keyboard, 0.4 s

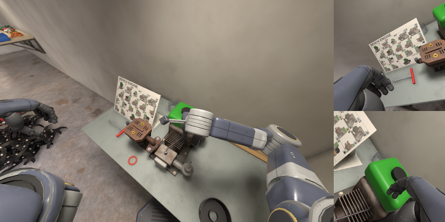R 86 455 301, 0 100 0, 11 0 99, 70, tips 15 4 125, 23 90 125, 6 89 125, -9 40 66, -21 39 60. L -411 310 218, 1 100 0, -25 0 -97, 35, tips 15 -22 124, 21 -72 126, 4 -72 125, -13 -73 121, -28 -74 110. Base. Head 5 47. Camera 722, 0 73 68, 100 0 0

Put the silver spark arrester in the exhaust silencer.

R> d82 f15 w28 e4 x26 thumb 0 8 0 index 0 -6 0 middle 0 -6 0
